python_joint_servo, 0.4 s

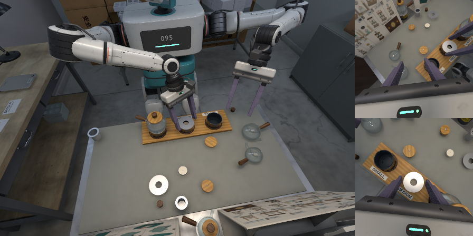R joints 114 12 -110 116 -95 60 74, 397 39 71, 29 18 -94, 52 -85 0, 82. L joints 126 77 -113 130 -86 64 19, 438 238 161, 44 -30 -85, -57 -82 0, 71. Torso joints 227. Base. Camera 815 -30 648, -61 5 -79, 13 99 -4
right.servo_j([1.991, 0.206, -1.925, 2.016, -1.650, 1.050, 1.294])
right.gripper.move(0.082)
left.servo_j([2.204, 1.343, -1.974, 2.267, -1.503, 1.113, 0.325])
left.gripper.move(0.071)
torso.move(0.227)
base.move(0.000, 0.000, 0.000)

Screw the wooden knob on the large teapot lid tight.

right.servo_j([2.023, 0.247, -1.852, 1.985, -1.518, 1.094, 1.090])
left.servo_j([2.117, 1.307, -1.939, 2.228, -1.361, 0.964, -0.004])
